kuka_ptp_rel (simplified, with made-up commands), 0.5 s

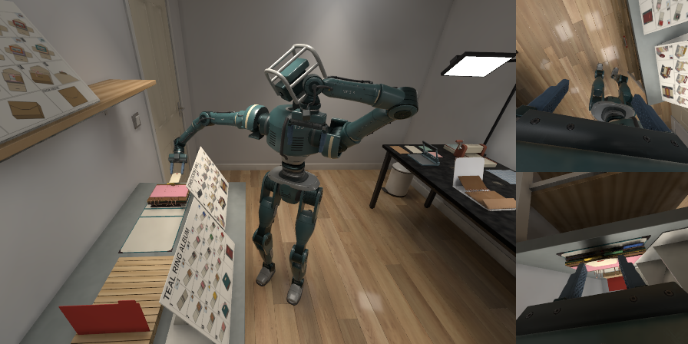R joints 47 86 -125 42 30 75 -137, 249 -676 904, 63 42 -66, -57 82 -3, 55. L joints 152 42 -111 112 139 -97 64, 313 163 1317, 0 0 -100, 0 -100 0, 110. Torso joints 491. Base. Camera 1076 422 1649, -74 -45 -50, -52 85 2

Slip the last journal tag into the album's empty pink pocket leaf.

R: PTP_REL {A1 -7.89, A2 -5.65, A3 -1.38, A4 -6.44, A5 11.19, A6 4.61, A7 -3.08}
R: GRIP(49.7)
